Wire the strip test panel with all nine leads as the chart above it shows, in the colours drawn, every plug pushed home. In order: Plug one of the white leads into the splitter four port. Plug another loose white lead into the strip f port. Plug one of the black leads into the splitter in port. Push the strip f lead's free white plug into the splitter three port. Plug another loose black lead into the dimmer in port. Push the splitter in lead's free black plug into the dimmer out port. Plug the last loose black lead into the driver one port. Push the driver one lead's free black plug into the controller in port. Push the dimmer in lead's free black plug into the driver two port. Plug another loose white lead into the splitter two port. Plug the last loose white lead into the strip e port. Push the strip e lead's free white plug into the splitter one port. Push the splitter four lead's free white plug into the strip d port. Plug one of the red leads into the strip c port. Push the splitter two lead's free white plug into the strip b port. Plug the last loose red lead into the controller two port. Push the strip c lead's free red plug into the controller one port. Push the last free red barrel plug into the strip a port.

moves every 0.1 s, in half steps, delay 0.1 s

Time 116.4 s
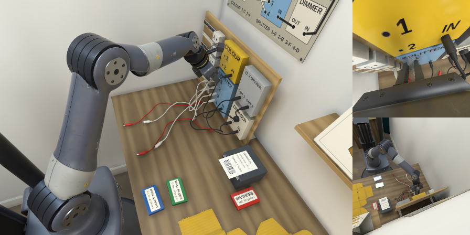C549 R542631415558578521533501405020e459561338

R494490497
R479474492500498500500
R458464486498486502500
R438466480497464506500
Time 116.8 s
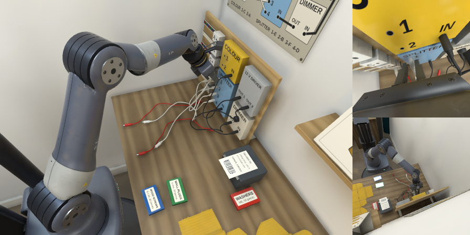C549 R540629414558578521533501406020e457560336

R426478481493444511500
R424496481489430513500
R426510485487420513500
R426514485487418513500
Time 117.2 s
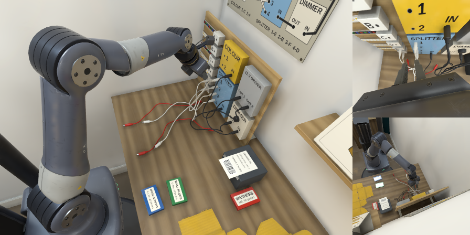C549 R525625411542583536566500425020e451552325

R424516485485418509500
R424516483486418505500
R424522483488418505500
R424528481490416503500
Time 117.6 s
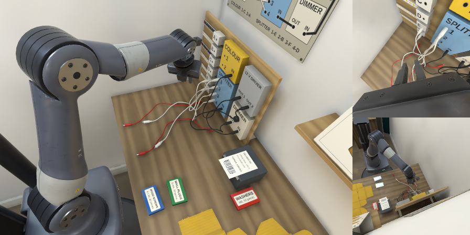C549 R509628407511589544597500477020e450550321

R426532481494416501500
R426536481498416500500
R428542481502416502500
R428546481504416504500
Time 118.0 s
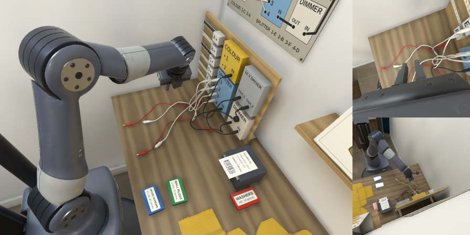C549 R493635404484591538592500538020e451551322

R430550481507418507500
R430556481507416509500
R434558478507416511500
R436558480505418514500
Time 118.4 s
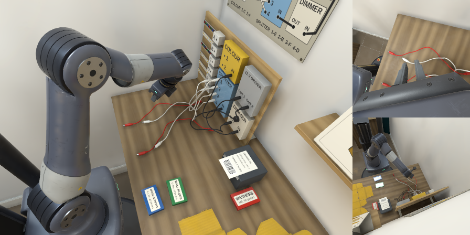C549 R477646400460588524553501585020e454554328

R454568482504422516500
R485580485501430514500
R511574493501448510500
R524552498500474504500
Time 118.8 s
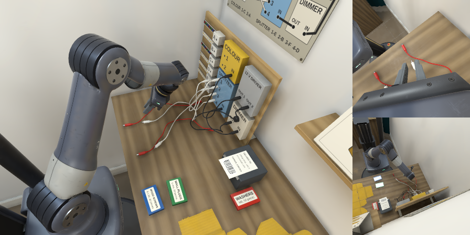C549 R468661396444583498498500600020e461564342

R524528500
R514510499
R504500498502500500500
R500498498
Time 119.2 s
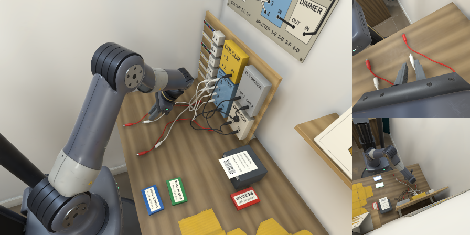C549 R473669397443582492486500599020e466571347

hold
hold
hold
R492510497
R484522498
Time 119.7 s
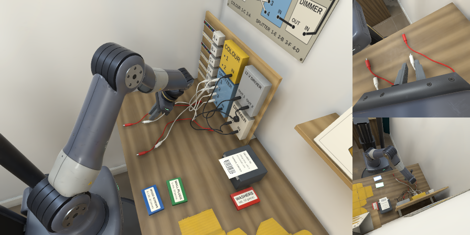C549 R473669397443582492486500599020e466571347

R480530498
R482530496500500500500
R485524495
R490516497
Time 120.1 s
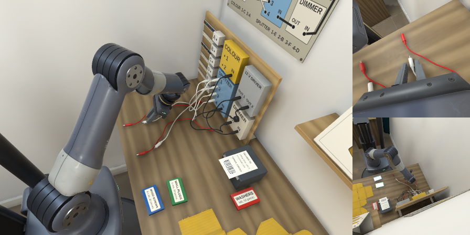C549 R469675396443582492486500599020e465573349

R494510499
hold
hold
hold
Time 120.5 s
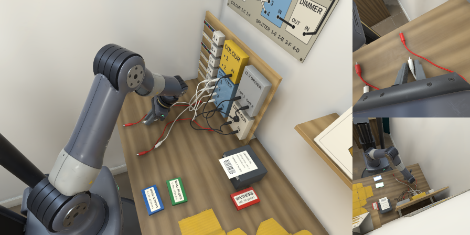C549 R468678396443582492486500599020e465574350

R504498498
R508498497500498500500
hold
R504500498
R502498498
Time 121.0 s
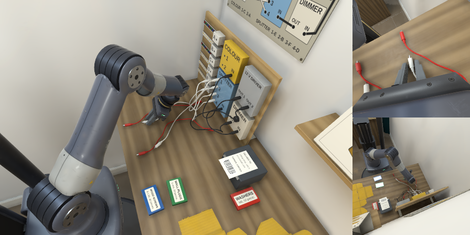C549 R469678396443582491485500599020e466574350

hold
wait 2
R496498498
R492498499
R492498499
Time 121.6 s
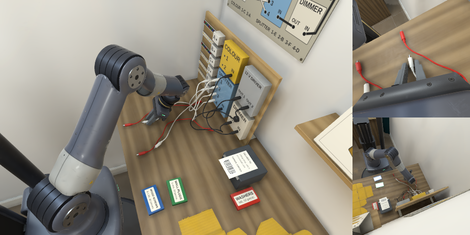C549 R469678396443582491485500599020e466574350

hold
hold
hold
R498500498500500502479
hold
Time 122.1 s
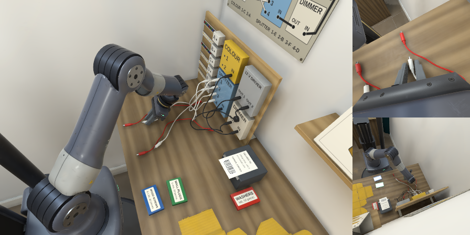C549 R468678396443582491485500599020e465574350

R500498498
hold
hold
hold
R502488498
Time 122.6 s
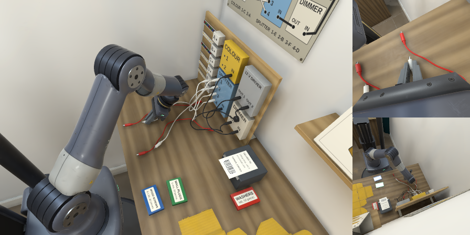C549 R468678396442581491485500599010e466574350

R508470499
R514448501502504498500
R516430502502512498500
R511424505499530494500
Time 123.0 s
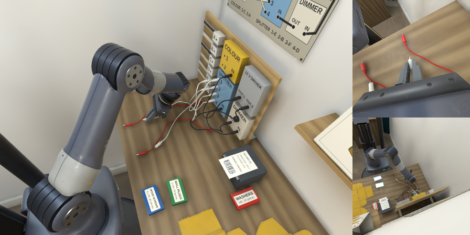C549 R470672397443582492486499599010e465571348

R499428508499556490500
R487434509499574486500
R483438510497580486500
R483444512495578486500
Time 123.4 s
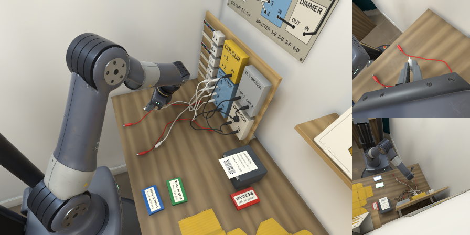C549 R470657399450585512524500597010e458559335

R487446511493580489500
R497448512493582491500
R509454515493582493500
R520458520496582496500
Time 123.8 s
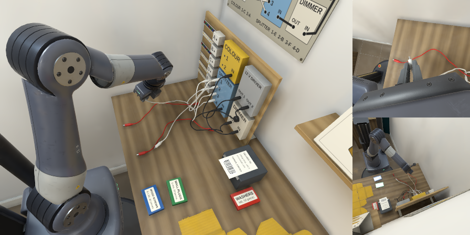C549 R468645401471590532574500567010e445549322

R532464523498582498500
R547468528500582500500
R559474533502582502500
R574480535506582499500
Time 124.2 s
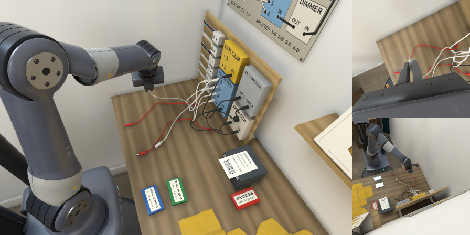C549 R474637407496592540599499512010e440547317

R586486538510582497500
R594490539512582495500
R600492543512582495500
R604494542511580493500
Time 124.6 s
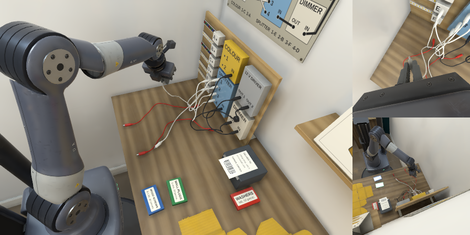C549 R492634415522589540588499453010e442549324

R606498542509576489500
R606502540507568489500
R602506539505554491500
R589508530503538494500
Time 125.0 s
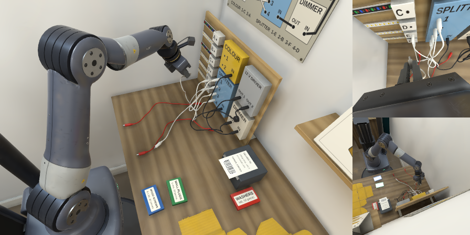C549 R515634425546585526550500413010e450558339

R564508520502520496500
R537504509
R516502500
hold
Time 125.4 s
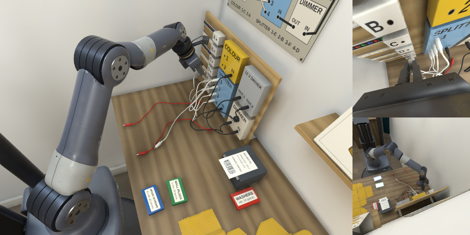C549 R529635431552583518533500406010e458568348

R498498498
hold
hold
hold
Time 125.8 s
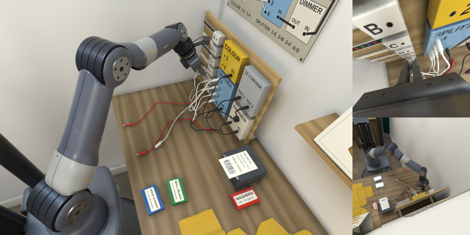C549 R530636431553583518533500406010e458568349

hold
hold
hold
hold
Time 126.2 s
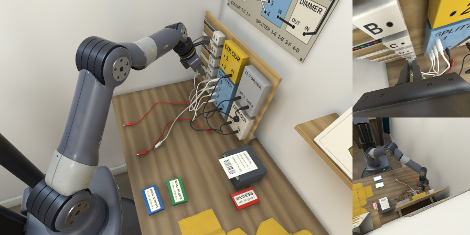C549 R530636431553583518533500406010e458568349

hold
R506496499502502500500
R514496501
R516498500502502500500
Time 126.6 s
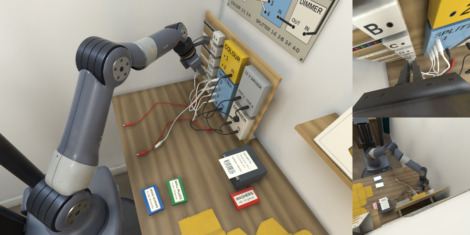C549 R530635431553583519533500406010e458569349

R514498503
R512498503
R512498501
R514496501
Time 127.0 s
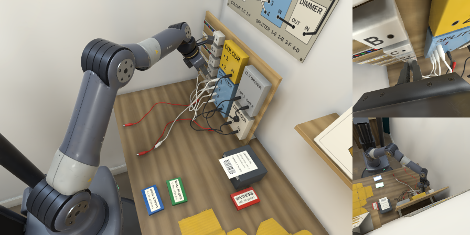C549 R534636432553583519532501405010e460571350

R518498502
R520500504
R524502504
R520502502
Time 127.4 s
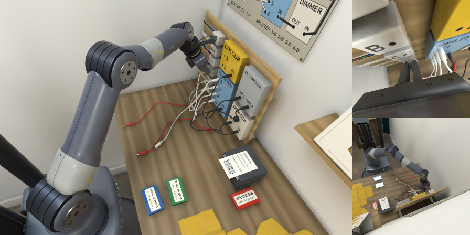C549 R535636433552583518532501405010e462573351

R516502502
R506500499
R498496496
R495494494
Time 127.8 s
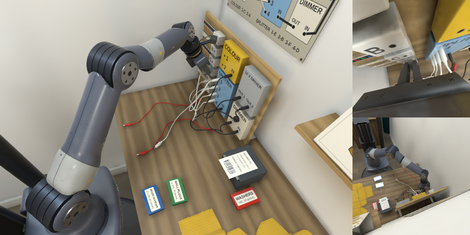C549 R536636433552584518532501405010e462573351

hold
hold
R497494494500500498510
hold
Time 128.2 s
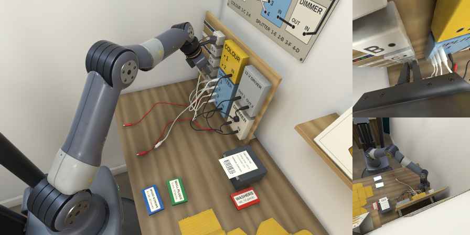C549 R536636433552583519532501405010e461572351

hold
hold
R492490497
R481472492500500502500
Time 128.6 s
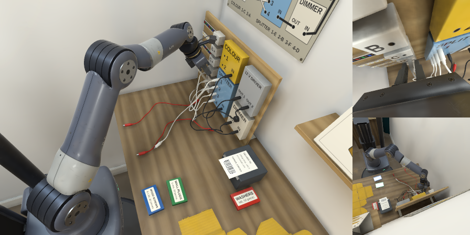C549 R535635432553583519533501405020e461571350

R464458485498488504500
R448450477497468508500
R435454470493446513500
R433468468489432515500
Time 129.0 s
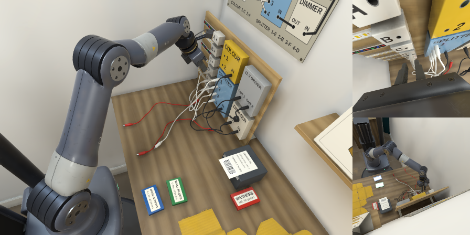C549 R528628430548584524543501410020e457565345

R433480470485424515500
R433484470483420514500
R431486468483420512500
R431490466485420507500
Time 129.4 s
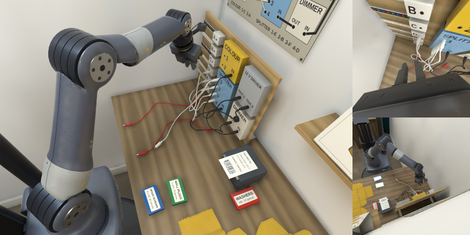C549 R514622423523591534584500445020e454557334

R430498464486418505500
R430508464488416503500
R430518464494418501500
R428528465498418500500
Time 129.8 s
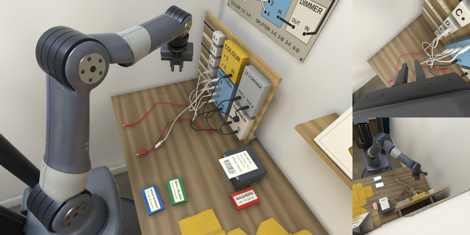C549 R499622416499595531600500504020e452554330

R428538463502416502500
R430548462505418506500
R430560460509418509500
R430568460511418511500
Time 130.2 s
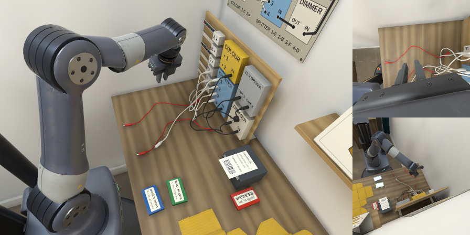C549 R484630409480594526580501560020e449552327

R434572460509420515500
R434578460508420519500
R434582460506420522500
R436580462504424520500
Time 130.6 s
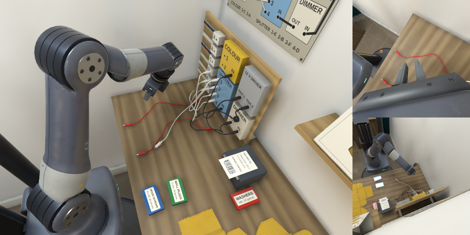C549 R469647401457589513531501595020e452555332

R434584464502434518500
R437584470501452512500
R446576477501472506500
R456564484
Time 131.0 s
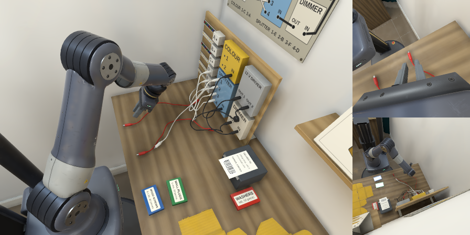C549 R455665394444583491484500599020e455563343

R469550491500498502500
R480536496
R488522497
hold
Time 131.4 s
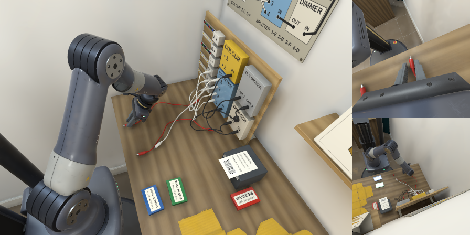C549 R448677392443582488479500598020e455567348

R500500498
hold
hold
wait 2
R500500498500500500480
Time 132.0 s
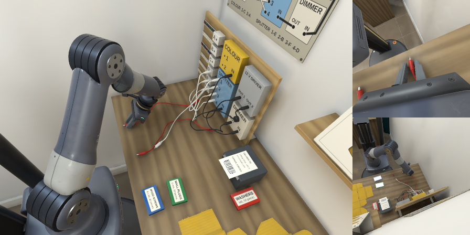C549 R447678391444582488479500598020e455567349

hold
hold
hold
R498496498
R490480497
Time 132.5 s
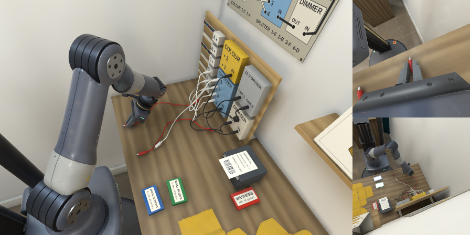C549 R447678391443582488479500598010e455567349

R477460494500502498500
R455444496500508498500
R434440500500514498500
R414444504502522498500
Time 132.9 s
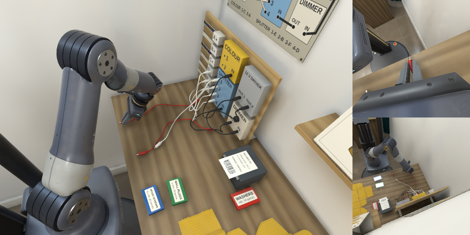C549 R442671391444582489482500598010e450562344

R404452507502526498500
R398454510502528496500
R399454512500530496500
R399452514500532498500
